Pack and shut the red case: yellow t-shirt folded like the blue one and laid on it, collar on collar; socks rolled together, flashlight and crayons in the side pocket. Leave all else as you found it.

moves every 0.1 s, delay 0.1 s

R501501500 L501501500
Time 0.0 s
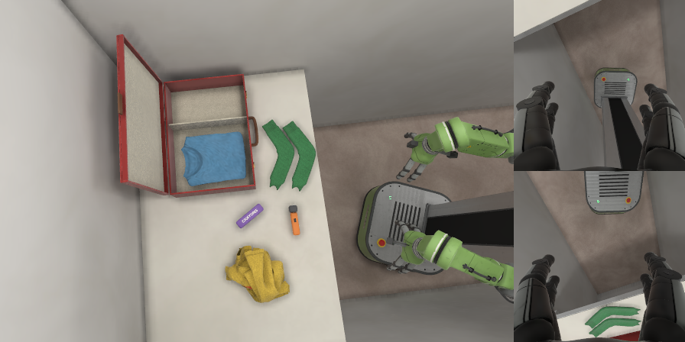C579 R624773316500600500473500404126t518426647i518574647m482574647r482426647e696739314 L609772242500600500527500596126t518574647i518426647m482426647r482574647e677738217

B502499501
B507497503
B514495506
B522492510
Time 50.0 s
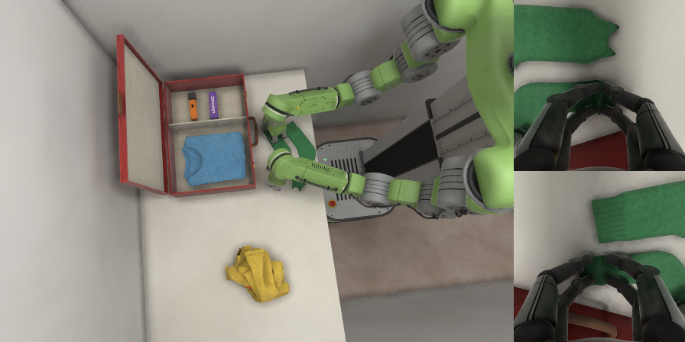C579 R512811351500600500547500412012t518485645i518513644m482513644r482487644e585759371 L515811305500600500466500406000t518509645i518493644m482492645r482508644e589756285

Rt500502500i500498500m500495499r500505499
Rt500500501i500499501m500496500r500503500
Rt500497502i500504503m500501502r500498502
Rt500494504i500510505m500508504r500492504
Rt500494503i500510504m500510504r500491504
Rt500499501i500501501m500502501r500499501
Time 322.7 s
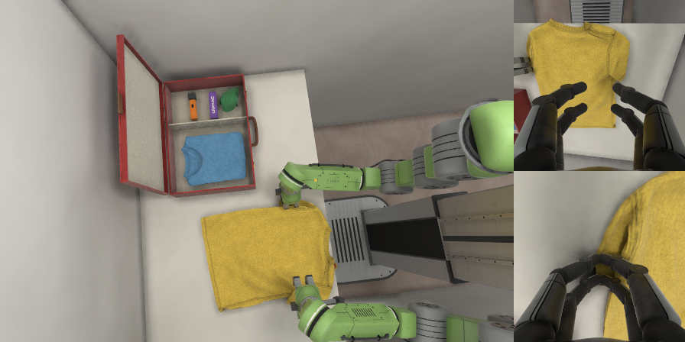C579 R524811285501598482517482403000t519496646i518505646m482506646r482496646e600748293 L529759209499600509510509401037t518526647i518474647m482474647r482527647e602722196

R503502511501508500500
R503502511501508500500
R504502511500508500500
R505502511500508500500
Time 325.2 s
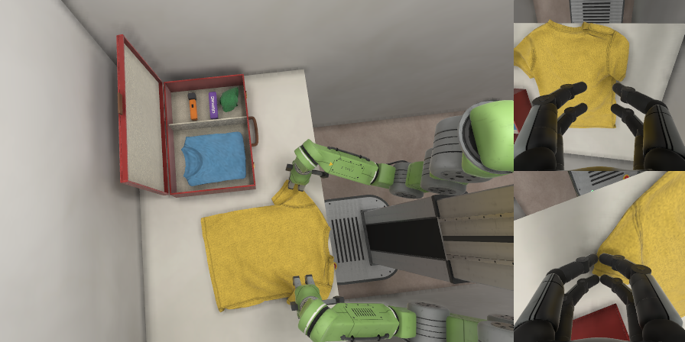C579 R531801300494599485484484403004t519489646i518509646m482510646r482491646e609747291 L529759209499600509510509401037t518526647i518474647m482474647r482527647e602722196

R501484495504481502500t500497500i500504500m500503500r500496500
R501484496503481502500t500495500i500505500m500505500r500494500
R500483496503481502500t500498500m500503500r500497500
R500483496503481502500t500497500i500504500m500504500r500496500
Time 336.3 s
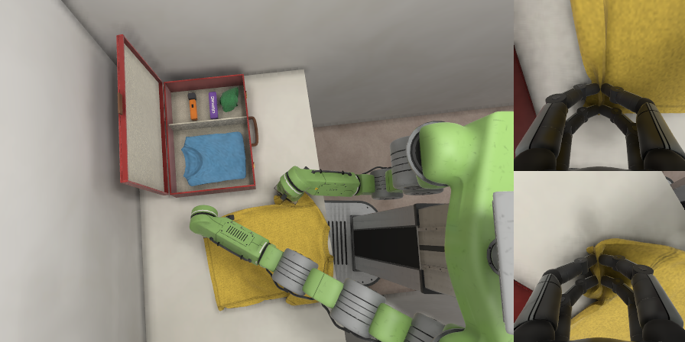C579 R524811291500600500578500437000t519491644i518506643m482508644r482491644e600765291 L451811262493600499516500401000t518509644i518493643m482495643r482506643e520725228

R501502499 Lm500523487
hold
Li500525486
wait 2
R501493498499505499500 L501501497501500500500
R501485497499510499500 L502498497502501500500
R500481494499512499500 L501495496503501501500m500523486r500476486
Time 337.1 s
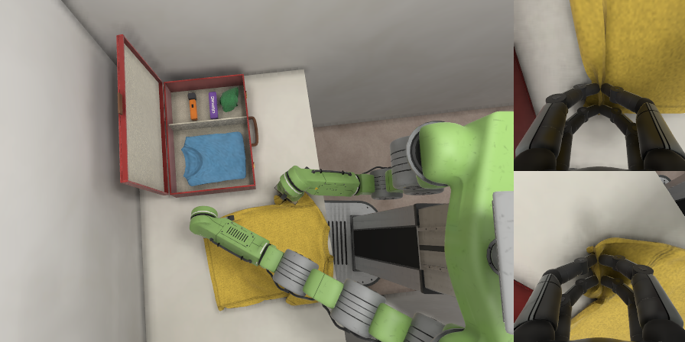C579 R525809291501600499575499434000t518491644i518506643m482508644r482491644e600765291 L451810262493600500516501401000t518509645i518493643m482495643r482506644e521727227

R501481492498513498500 L501493496t500481490i500525486
R502481490498513498500 L502492495502500501500
R502482487498512498500e493486501 L502492495503500500500e503507496
R502483485498512498500e494483501 L501493494503501500500e504509492
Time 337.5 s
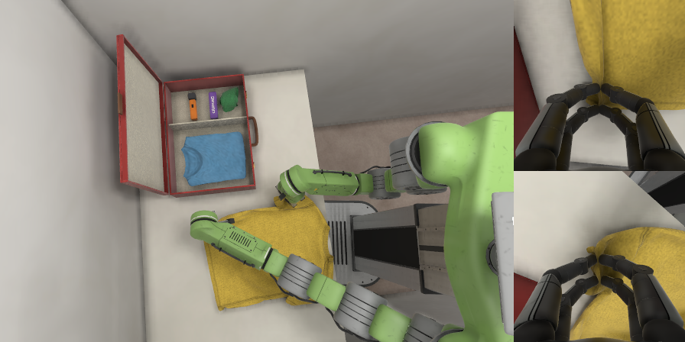C579 R525801288502600497561496421000t518491644i518506643m482508644r482492644e597763291 L452807260492600504515505401000t518509645i518494644m482495643r482506644e524734224

R502484483498512498500e494484501 L501493493503501501500e503509492
R502486481498512498500e495486501 L502495492e503507495
R503486479498512498500 L501494492503501501500
R503488478498513498500 L502496491503501500500
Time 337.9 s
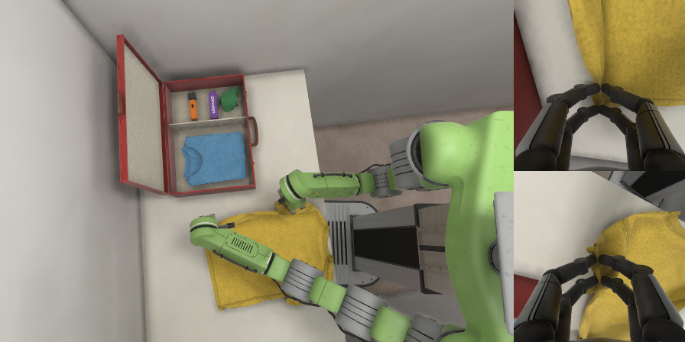C579 R525793280504600493547492412000t518491644i518506643m482508644r482492644e596757291 L452804258491599507514508401000t518509645i518494644m482495643r482506644e527737221

R503490476498512498500 L502496490503500500500
R503492475498512498500 L501496490502500500500m500528483
R503493474498512498500 L501497491502501501500
R503495473498512498500 L501498490503501501500
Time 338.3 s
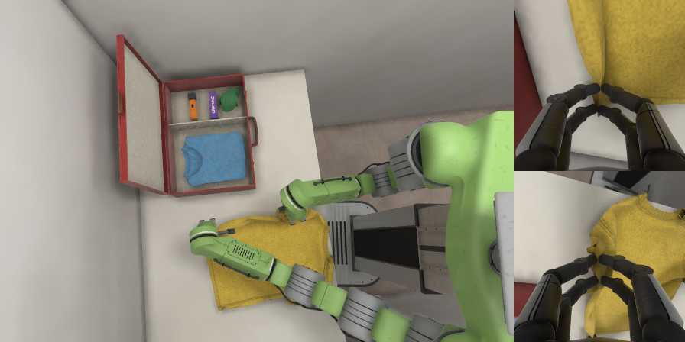C579 R526789270506599490530489405000t518491644i518506643m482508644r482492644e594754292 L452802254491599511513512402000t518509645i518494644m482491646r482505643e528741217

R503496475498512498500 L501498490
R502498484r500525486 L501499494
L501500498501500500500
R501502499
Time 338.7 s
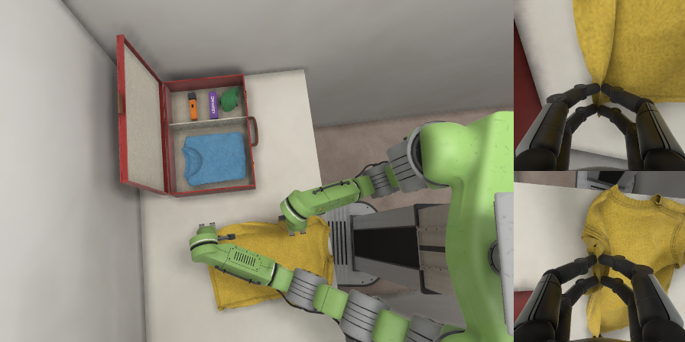C579 R527787262507599488517487402000t518491644i518506643m482508644r482492644e592752292 L452802251491599514513515402000t518509645i518494644m482491646r482505643e530743214

hold
hold
hold
R501501499500501500500
hold
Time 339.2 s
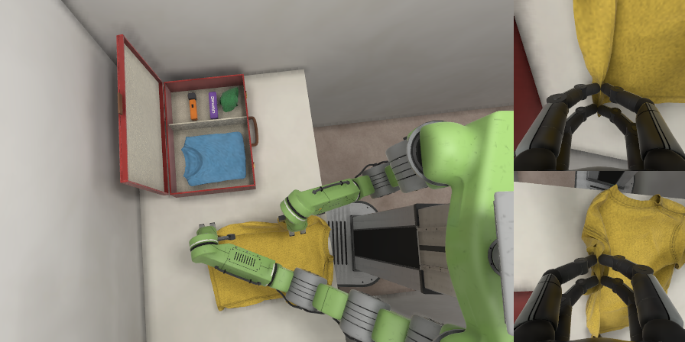C579 R527787262507599488517487402000t518491644i518506643m482508644r482492644e592753292 L452802251491599514513516402000t518509645i518494644m482491646r482505643e530743214

L500500499
R501501500
hold
L501501499
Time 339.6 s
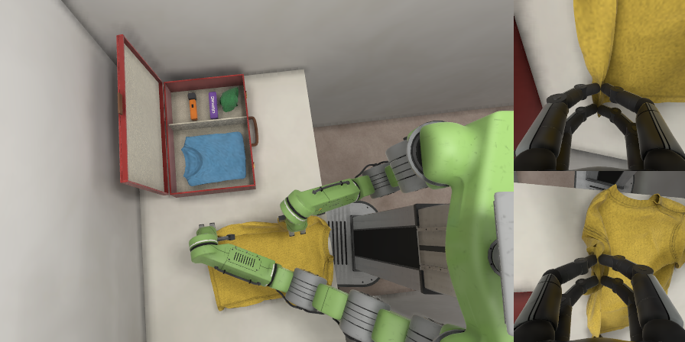C579 R527787262507599487516487402000t518491644i518506643m482508644r482492644e592753292 L452801251491599514513516402000t518509645i518494644m482491646r482505643e530743214

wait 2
R502503492499505500500 L501501496501500500500
R502505485499510500500e497504500 L501501493502500501500
R502507482498512499500e497505500 L501501490503500501500
R503507482498512499500e498504500 L501501490
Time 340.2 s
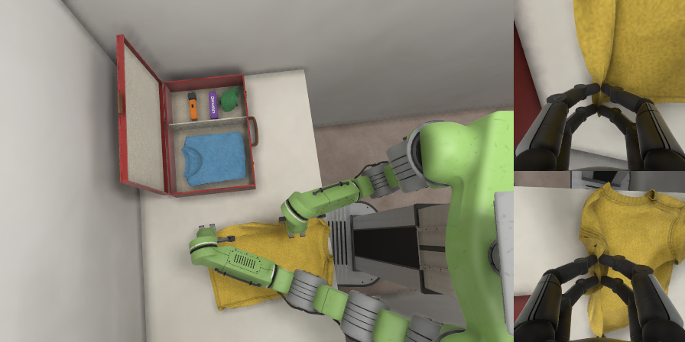C579 R527788259506599486510486401000t518491644i518506643m482508644r482492644e591754292 L452802250490598516513517402000t518509645i518494644m482491646r482505643e530744213

R503506481498512499500e499503500 L502502491502501500500
R503506482498512499500e498503500 L501501491503501501500e501501493
R503506482498512499500e498504500 L501502491503500501500e502501493
R503507482498513500500e498504500 L502503491503500500500e501502493
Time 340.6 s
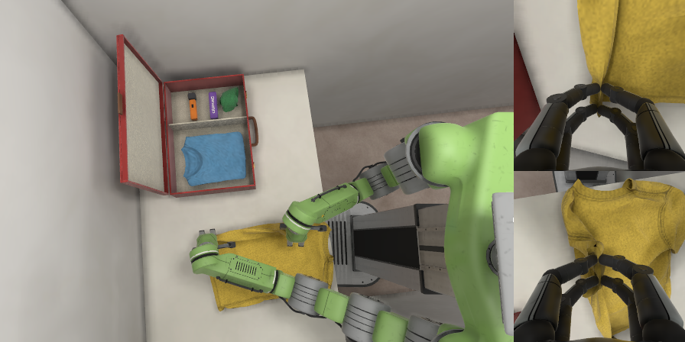C579 R528790252505598483492484402000t518491644i518506643m482508644r482492644e591756292 L452802246490598519512521403000t518509645i518494644m482491646r482505643e532747210

R503508483498513499500 L502505492502501500500e501503494
R502508483497512499500 L501505493502501501500e501503495
R502510485498511499500 L501505494502500501500e502502495
R502512486498510498500 L502506493502500500500
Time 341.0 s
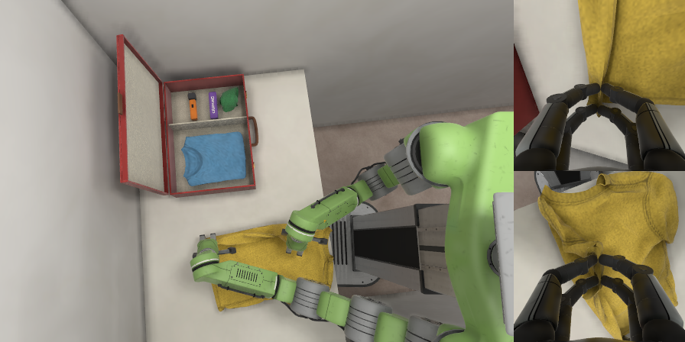C579 R528793244503598480474481405000t518491644i518506643m482508644r482492644e590759292 L452803243489597523511524403000t518509645i518494644m482491646r482505643e533748207

R502514487498509498500 L501506493502501500500
R502515488498509498500 L502506494502501500500
R502515488498509498500 L502506494502500501500
R502515488498510498500 L502506494502500501500
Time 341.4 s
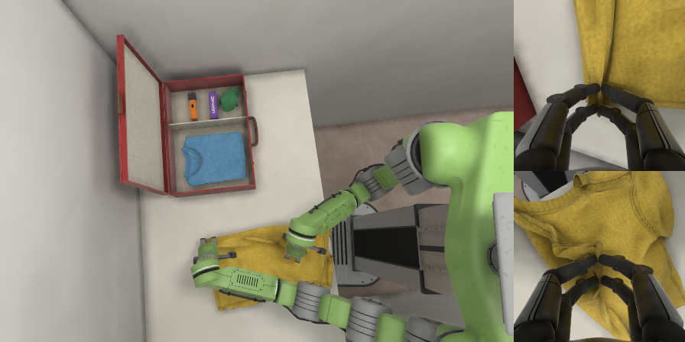C579 R529799239503597478461480410000t518491644i518506643m482508644r482492644e589762292 L452806240490596526510527404000t518509645i518494644m482491646r482505643e534749205

R503515488498510498500 L502507494502501500500
R502514489498509498500 L501505494502501500500
R501510493 L501504496
hold
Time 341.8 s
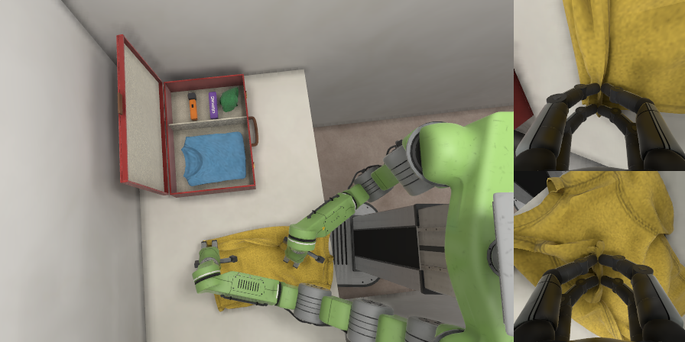C579 R529804234503597475448480417000t518491644i518506643m482508644r482492644e589764292 L453808238489595528509529405000t518509645i518494644m482491646r482505643e535751203

hold
R501500500
hold
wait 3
R501497506 L500499502
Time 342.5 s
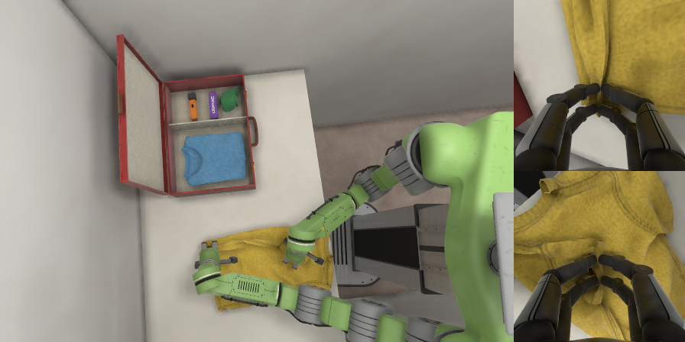C579 R529805233503597474447480418000t518491644i518506643m482508644r482492644e589765292 L453808238489595529509530405000t518509645i518494644m482491646r482505643e535751203

R501492512501499500500 L500498504
R501490514502498501500 L500498505
R501490514502497501500 L500498506
R501490514502497501500 L500498506
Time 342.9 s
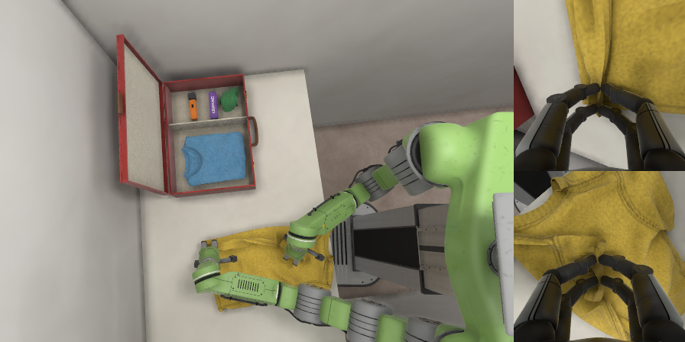C579 R529802237502597475449480417000t518491644i518506643m482508644r482492644e590764292 L453808239489595529509530405000t518509645i518494644m482491646r482505643e535751204

R500490514502498501500 L500498505
R501492513503498500500 L501498504
R501493512502498500500 L501499504
R501496510 L500500505
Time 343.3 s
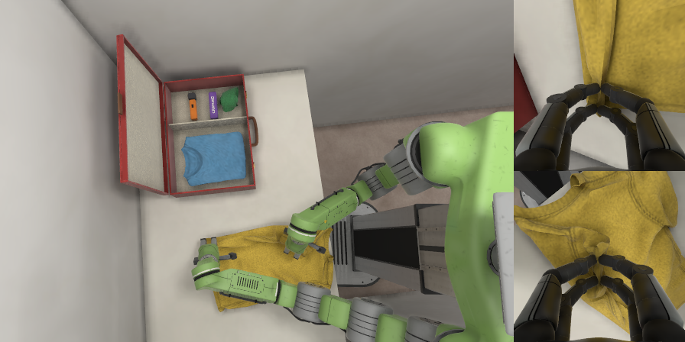C579 R529798243502598478452482414000t518491644i518506643m482508644r482492644e591762293 L452807241489595529509530405000t518509645i518494644m482491646r482505643e534750205

R501499508 L500501505
R501502506501500500500 L500502504
R501504503 L501503504
R501506499501501500500 L501502503
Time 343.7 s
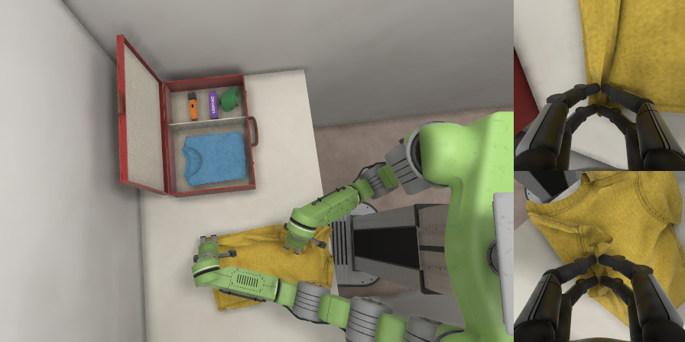C579 R529796247502598479453482414000t518491644i518506643m482508644r482492644e593761293 L452807243489595529509530405000t518509645i518494644m482491646r482505643e534749206

R501508496502502500500 L501502502
R502510494502502500500 L500502502
R502511493502502500500 L500503501
R501510492502502500500
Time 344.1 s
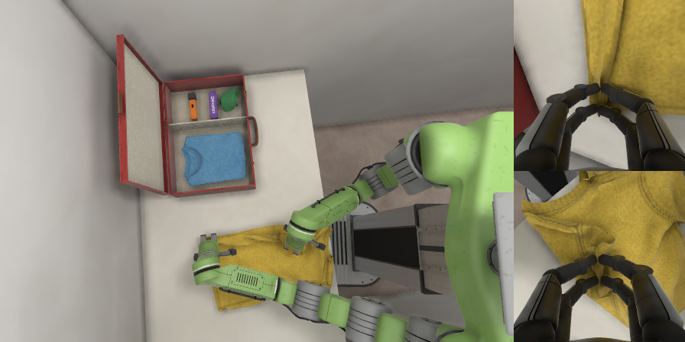C579 R529799246502598481451485414000t518491644i518506643m482508644r482492644e592762293 L452807244489595529509530405000t518509645i518494644m482491646r482505643e533749206

R501510492502502500500 L501502499
R502510492502502500500 L501502499
R502510492 L502503499
R502510492502502500500
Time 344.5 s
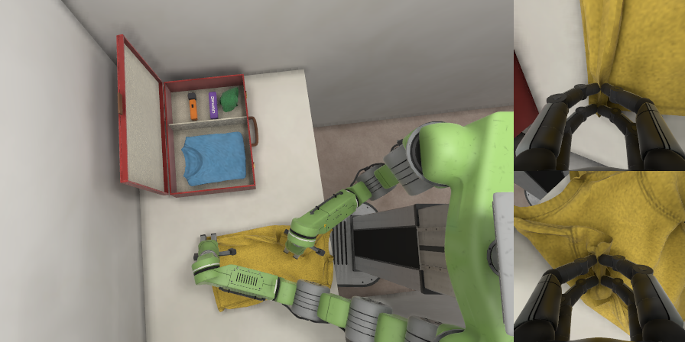C579 R530803243502599484449487415000t518491644i518506643m482508644r482492644e591763293 L452808244489595529509530405000t518509645i518494644m482491646r482505643e533749206

R502510492502502500500 L501502499
R501506495
hold
hold
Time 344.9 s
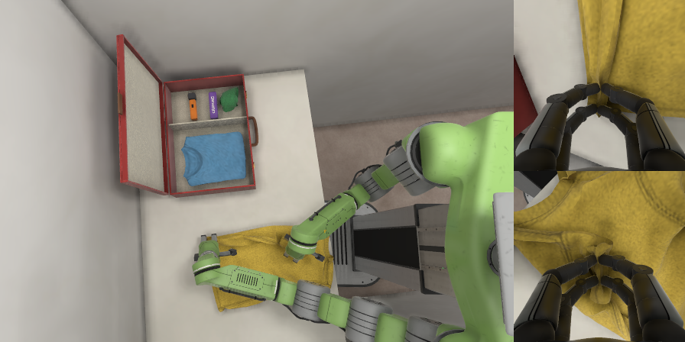C579 R530807240502599486447489416000t518491644i518506643m482508644r482492644e590764292 L452809244489595529509530405000t518509645i518494644m482491646r482505643e534749206

hold
hold
R500502500 L501501501
hold
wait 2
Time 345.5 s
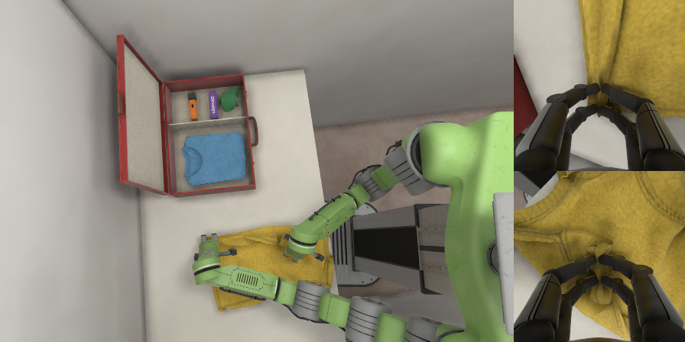C579 R530807240502599486447489416000t518491644i518506643m482508644r482492644e590764292 L452809244489595529509530405000t518509645i518494644m482491646r482505643e534749206

R501492508500494501500 L500497503498499500500
R500483517500489502500 L500493507496499500500
R500479521500486502500 L499490509495499500500
R500479520500486502500 L500491509495499500500
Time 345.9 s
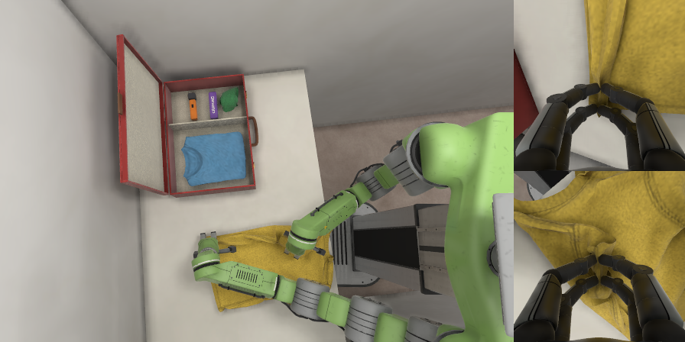C579 R529802244501599486456488411000t518491644i518506643m482508644r482492644e591763293 L452807246489596525510526404000t518509645i518494644m482491646r482505643e533749207

R500481520500486502500 L500492509495499500500
R500483520500486502500 L499493508495499500500
R501487520501485502500t500517492 L499495508496499499500
R501491520501485502500 L499497508496499499500
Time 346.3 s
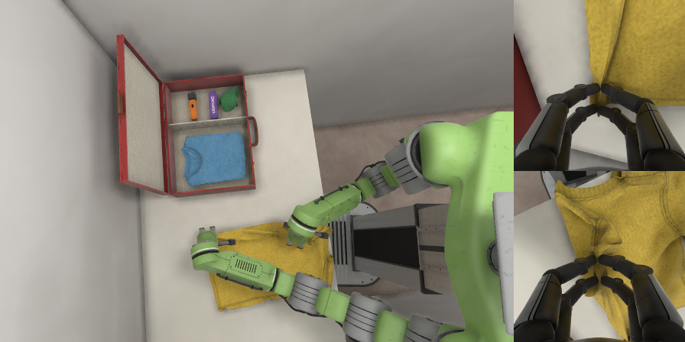C579 R529794253501599485476486404000t518491644i518506643m482508644r482492644e593759294 L451803249489598518512519403000t518509645i518494644m482491646r482505643e531746211

R501494520500485502500 L500499508
R500496521500485502500i500477487m500474486r500526486 L500500508497500500500
R501496521501485502500t500517491 L500501508497499500500
R501496521501485502500 L500500509497499500500
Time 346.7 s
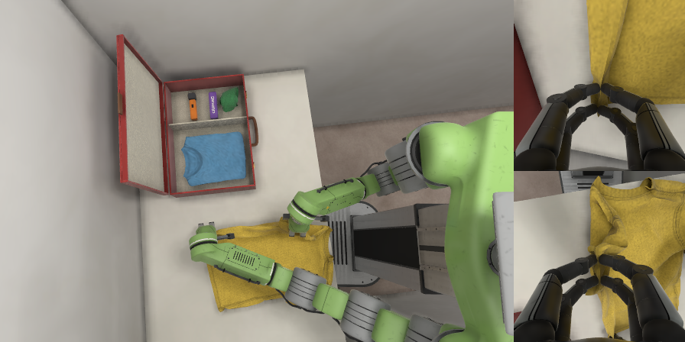C579 R529791262502599485498485401000t518491644i518507643m482508644r482492644e597755294 L451803253490599514512515402000t518509645i518494644m482491646r482505643e529743215

R501496521500485502500m500474485 L500500508498499500500
R501497519500487502500t500518491 L499500507498499500500
R501499512501492502500
R501500504 L501501502499500500500
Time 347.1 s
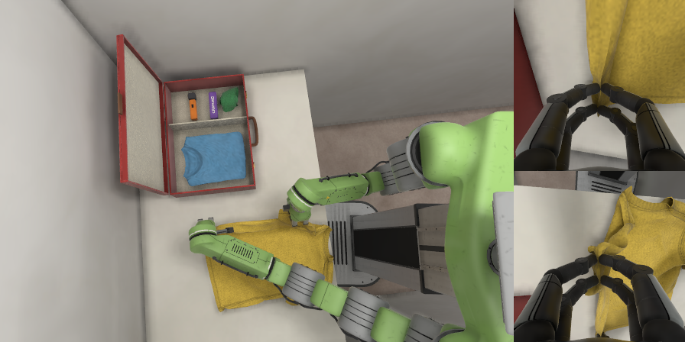C579 R529789270502599485518485403000t518491644i518507643m482508644r482492644e600751293 L450803256490599510514511402000t518509645i518494644m482491646r482505643e527740218

Ri500476487r500527485
Rm500473485
hold
Rm500473484 L501500499
R501501499r500527484
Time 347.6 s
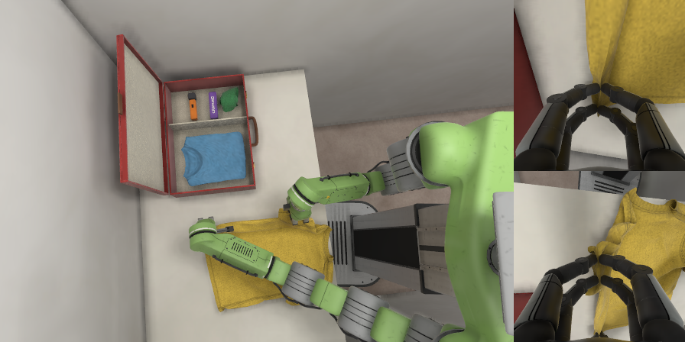C579 R529789271501599486519486403000t518491645i518507643m482508645r482492645e601751293 L450803256490599509514511402000t518509645i518494644m482491646r482505643e527739219

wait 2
R499504506501493501500 L501501501
R498506514503486502500 L501502502
R497508518504484502500 L500503503
R497508517504484502500 L500503503499500501500
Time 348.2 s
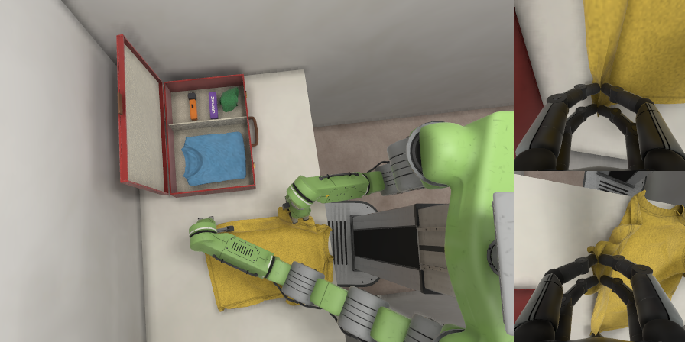C579 R528790274502599488528488405000t518491645i518507643m482508645r482492645e601750293 L451803257490599509514511402000t518509645i518494644m482491646r482505643e527739219

R496508517504484502500 L501503503
R497509517504484502500 L502503502
R498511516504485502500i500476486 L501502502
R499513514503486502500 L501502503
